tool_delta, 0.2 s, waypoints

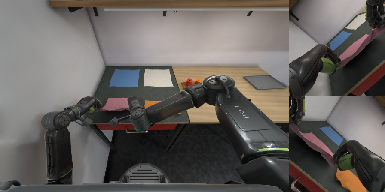R -68 488 337, -8 94 34, -23 -35 91, 0, tips 16 44 121, 21 58 124, 4 57 124, -12 55 121, -27 57 109. L -265 487 332, 8 94 32, -23 33 -91, 0, tips 16 -43 122, 21 -58 126, 4 -57 125, -12 -52 122, -27 -54 109. Base. Head 0 49. Camera 1414, 0 75 66, 100 0 0

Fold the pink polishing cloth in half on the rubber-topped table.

R500502501500500500501t500505498i500495498m500500500r500501500l500501500 L499497501t500492497i499507497m500503498r500500500l500499500 B500500500
